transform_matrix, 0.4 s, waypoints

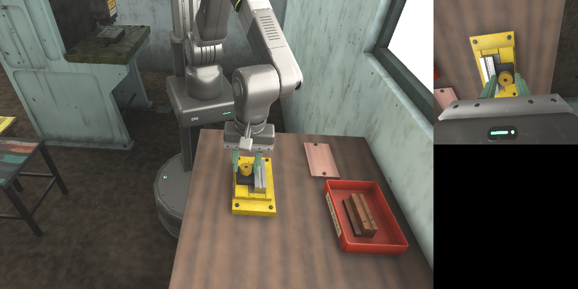R 589 -42 70, 0 1 -100, -41 -91 -1, 40. Camera 1046 -267 568, -73 24 -65, 31 95 0
matrix: 0.913 -0.407 0.000 0.589 -0.407 -0.913 0.006 -0.042 -0.002 -0.005 -1.000 0.070; gripper: 0.040

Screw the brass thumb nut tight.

matrix: 0.911 -0.412 -0.004 0.589 -0.412 -0.911 -0.001 -0.041 -0.004 0.002 -1.000 0.070; gripper: 0.000
